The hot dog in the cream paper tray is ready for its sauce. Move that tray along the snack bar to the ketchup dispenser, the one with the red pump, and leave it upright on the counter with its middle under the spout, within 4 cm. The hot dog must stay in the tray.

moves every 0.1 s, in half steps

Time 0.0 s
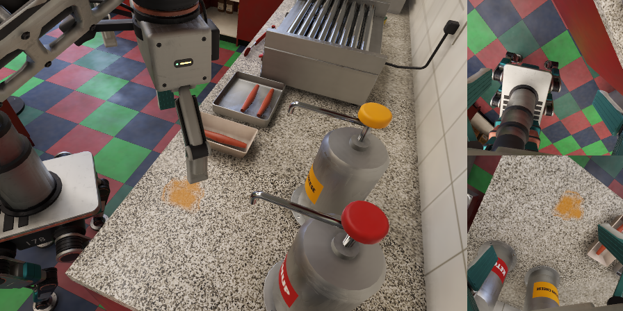C548 R485577325500600500461500592144e430543270 L430584420500600500539500408144e392529495

hold
R502504512497494500500
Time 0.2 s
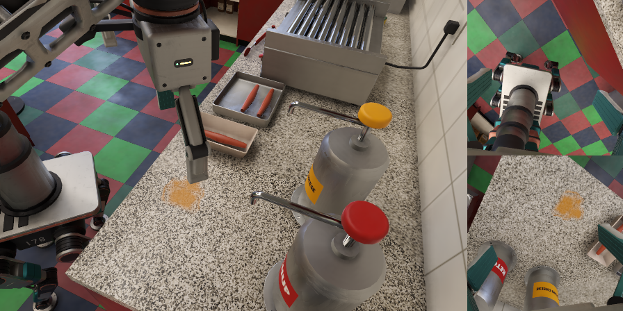C548 R485577325500600500461500592144e430543270 L430584420500600500539500408144e392529495

R503510529494482500500
R507520557490464501500
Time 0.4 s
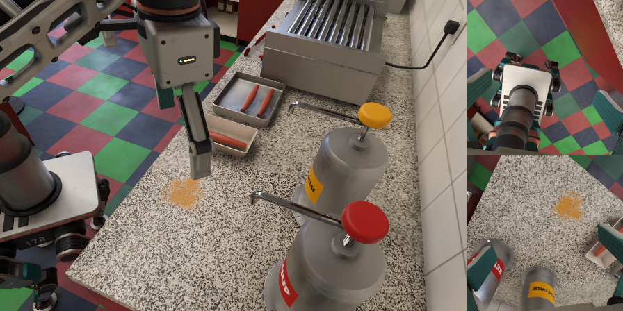C548 R486578327500600499458501591144e431542271 L430584420500600500539500408144e392529495

R511528580484446500500
R512534595482434500500
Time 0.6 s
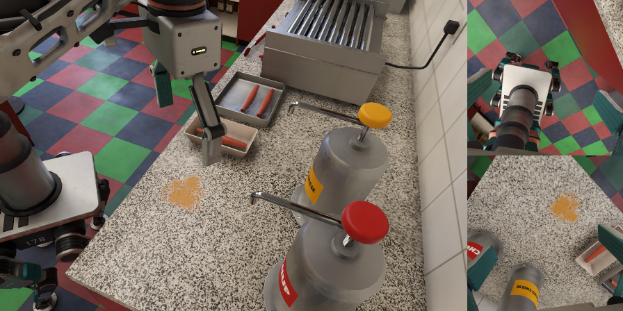C548 R487581335500600493442506581144e434540275 L430584420500600500539500408144e392529495

R512534597479426500500e549468579
R511534596479422500500e549476582
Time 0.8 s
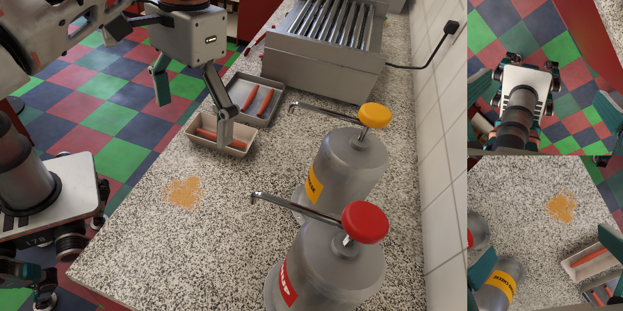C548 R488584343502599487426510567144e438537282 L430584420500600500539500408144e392529495

R510532592479420500490
R512532587479420500500
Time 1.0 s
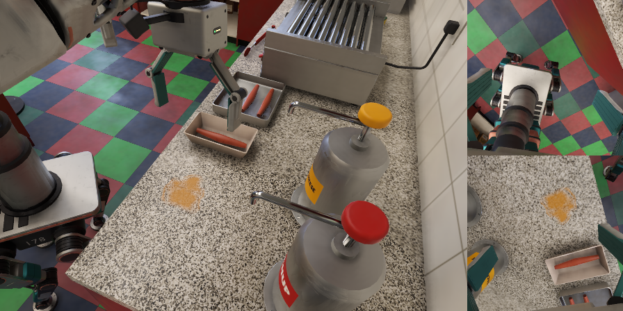C548 R489586350506598482413514547142e442535289 L430584420500600500539500408144e392529495

R512532585479420500482
R511532580479420500500
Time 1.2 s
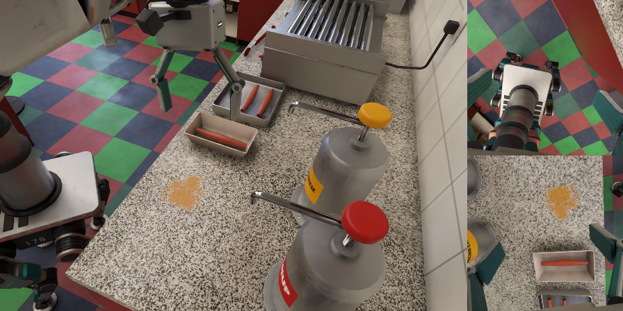C548 R490589357510597477404516524126e445532296 L430584420500600500539500408144e392529495

R511532577480420498496e524488569
R511532575479420497500e521492561
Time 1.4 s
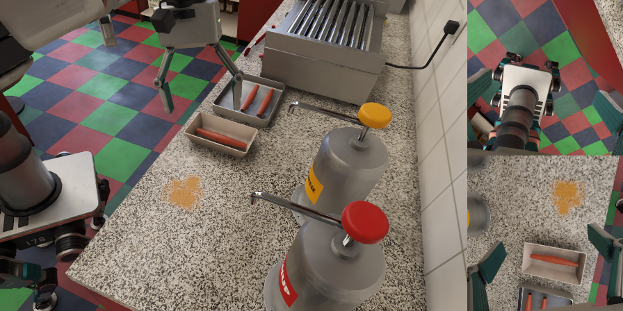C548 R491592364516595474401517500122e447531302 L430584421500600500539500408144e392529495

R511534572479420497500e519496560
R510536570477420498500e517496557
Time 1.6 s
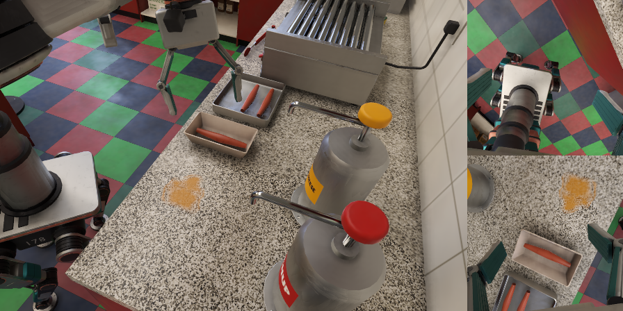C548 R492595370523593472404517476122e449530307 L430584420500600500539500408144e392529495

R509538566479420500500e516500552
R509542563479420500500e513502546
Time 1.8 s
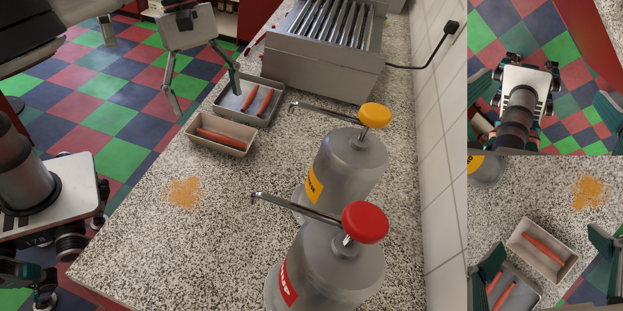C548 R493597374528592472410515459122e450530312 L430584420500600500539500408144e392529495

R508544559479420500500e512506539
R508550556479422500500e512510532
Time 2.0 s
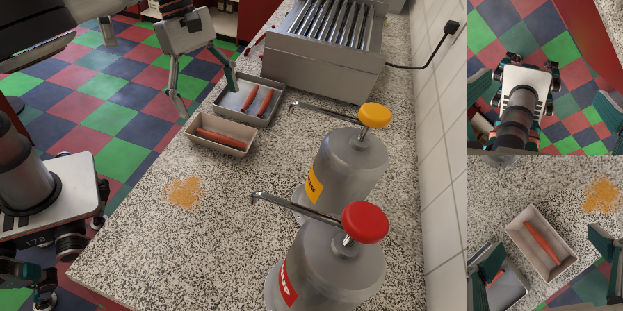C548 R494602381536590474426510434122e451530316 L430584420500600500539500408144e392529495

R507556552479422500500e514518525
R505558540482430500500
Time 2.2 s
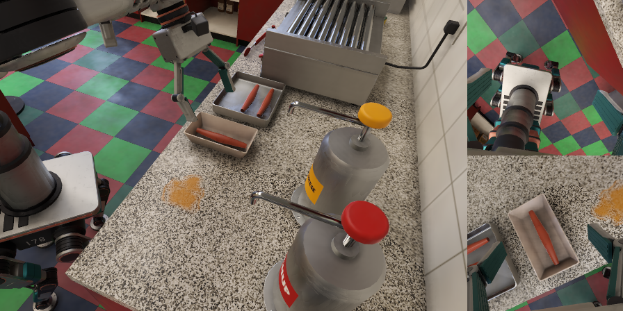C548 R494606385541588477443505418122e452531318 L430584420500600500539500408144e392529495

R504556526484442500500
R500544513489460499500
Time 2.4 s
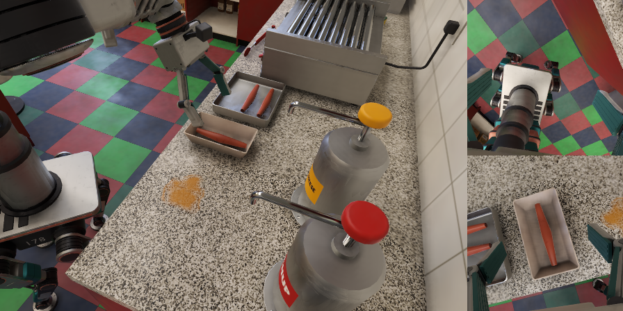C548 R494611387545587480457501410122e453533319 L430584420500600500539500408144e392529495

hold
R500510503
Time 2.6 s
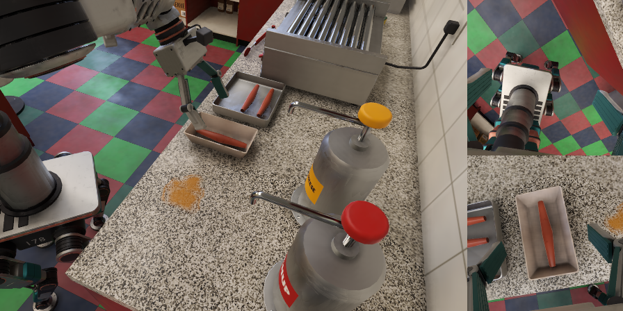C548 R494613387546586481462500407122e454534320 L430584420500600500539500408144e392529495

hold
hold
hold
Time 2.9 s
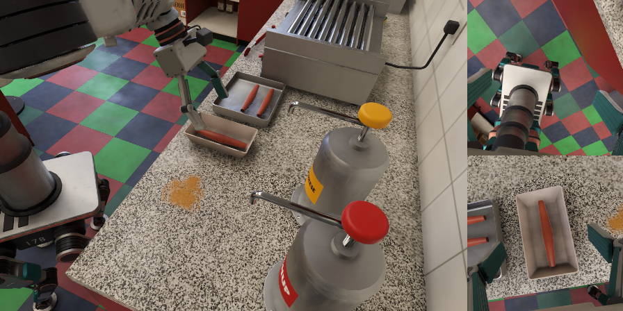C548 R494613387546587481462500407122e454534319 L430584420500600500539500408144e392529495

R501514502
R500530503
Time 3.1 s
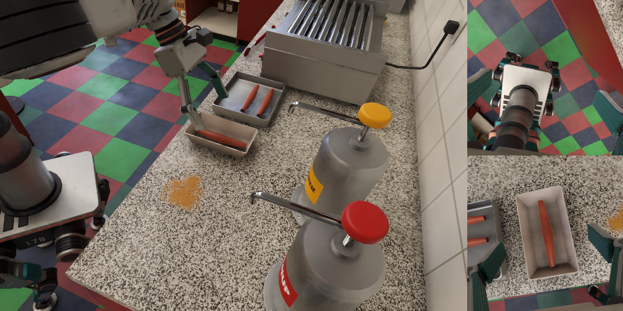C548 R494614387546587481462500407122e454534319 L430584420500600500539500408144e392529495

R498552504
R498564504502500499500e515538503
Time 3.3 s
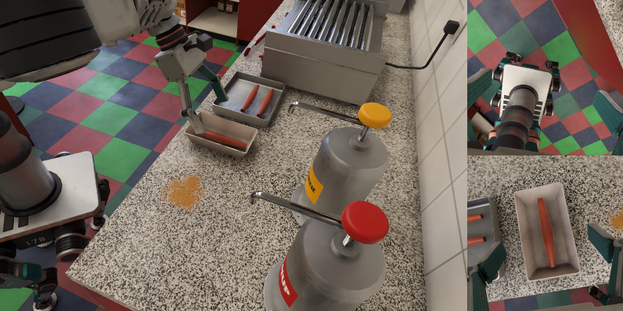C548 R494617388546587481462500407122e455536320 L430584420500600500539500408144e392529495

R498564504
R498556501
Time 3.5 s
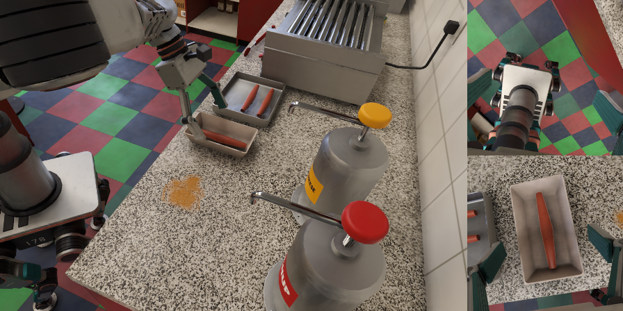C548 R494623388546587481462500407122e456540321 L430584420500600500539500408144e392529495

R500546500
R500536500
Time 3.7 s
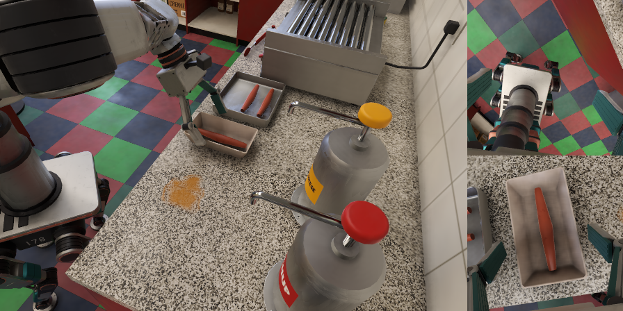C548 R494626388547586481462500407122e457542322 L430584420500600500539500408144e392529495

R500522500
hold
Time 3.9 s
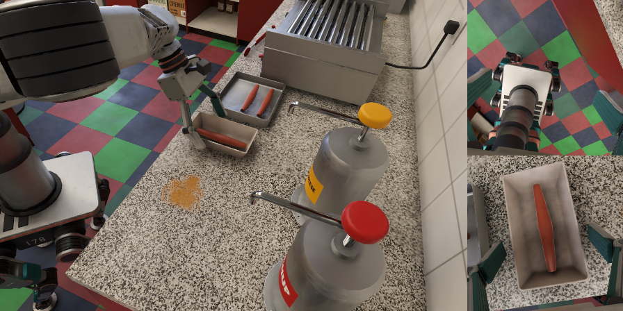C548 R494630388547586481462500407122e458543322 L430584420500600500539500408144e392529495

R498504501
R498502501501500502468
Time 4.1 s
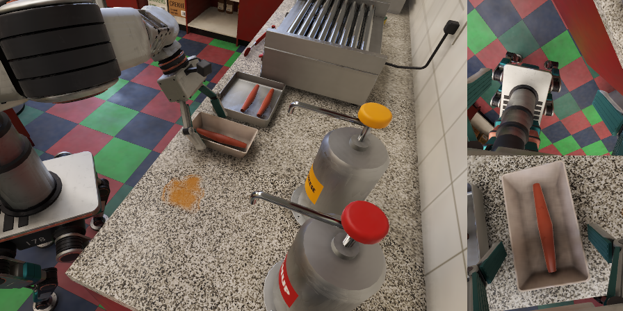C548 R494630388547586481462500407122e458543322 L430584420500600500539500408144e392529495

hold
hold
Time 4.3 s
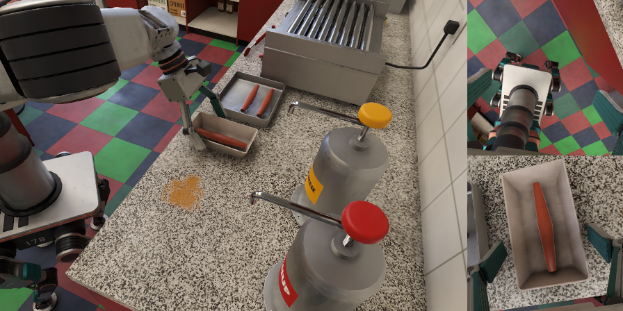C548 R494630388546587482462501407113e458543322 L430584420500600500539500408144e392529495

hold
hold
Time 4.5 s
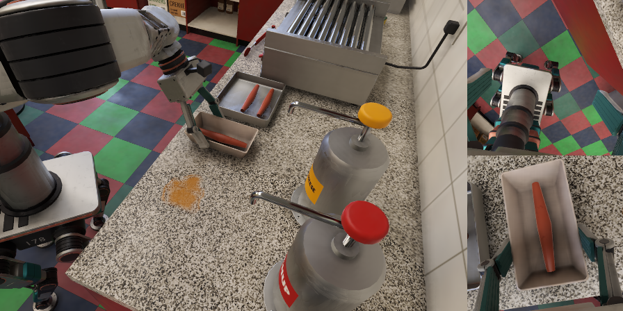C548 R494630388546587482462501407093e458543322 L430584420500600500539500408144e392529495

hold
hold
hold
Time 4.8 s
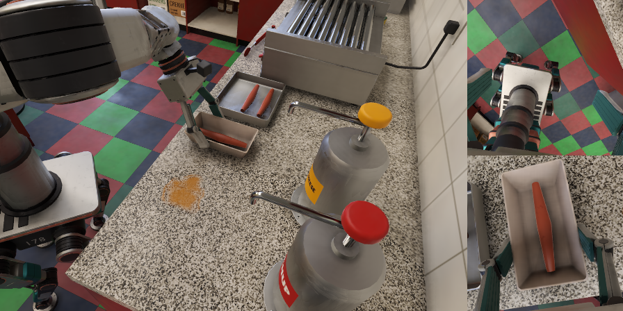C548 R494630388546587482462501407092e458543322 L430584420500600500539500408144e392529495

R500486497
R502472496
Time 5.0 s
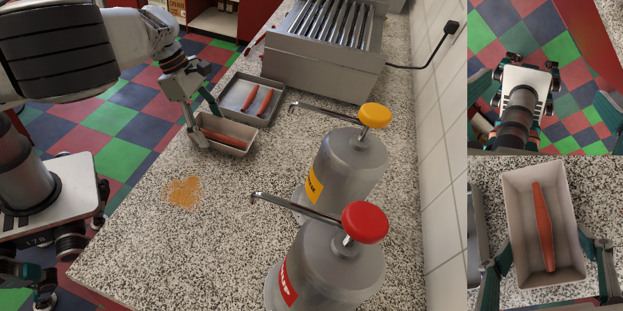C548 R494629388546587482462501407092e458543322 L430584420500600500539500408144e392529495

R502458490
R502456487
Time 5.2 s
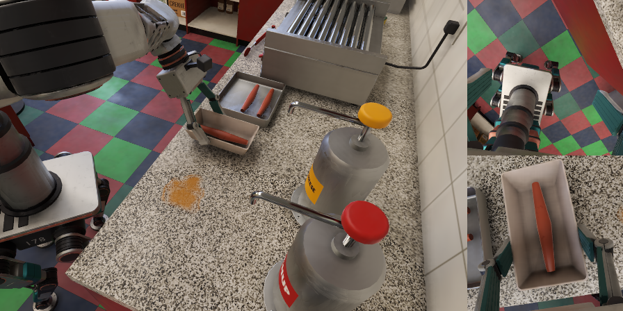C548 R494626387546587482462501407092e457541321 L430584420500600500539500408144e392529495

R501468489
hold
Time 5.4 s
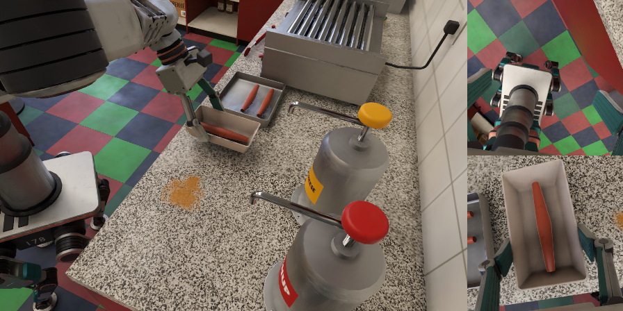C548 R494623386546587482462501407092e456539319 L430584420500600500539500408144e392529495

hold
hold
R502498480
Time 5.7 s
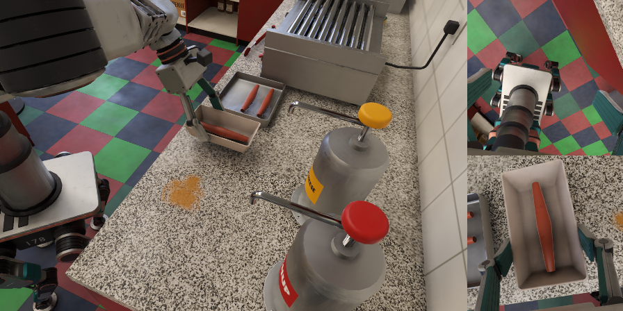C548 R494623386546587482462501407092e456539319 L430584420500600500539500408144e392529495

R502498459e493506458
R504498428e483496433
